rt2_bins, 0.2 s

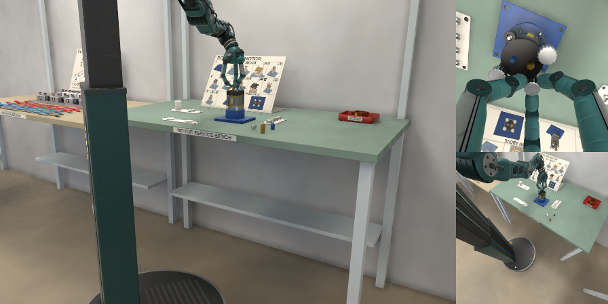R 465 359 1001, 1 -1 -100, -42 91 -1, 17, tips 0 -16 152, 14 8 151, -15 9 151. Base. Camera -228 -1204 1166, 38 89 -26, 92 -39 0

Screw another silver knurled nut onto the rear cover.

0 128 129 129 129 128 172 223 128 125 129 131 130 130 125 129 129 128 128 128
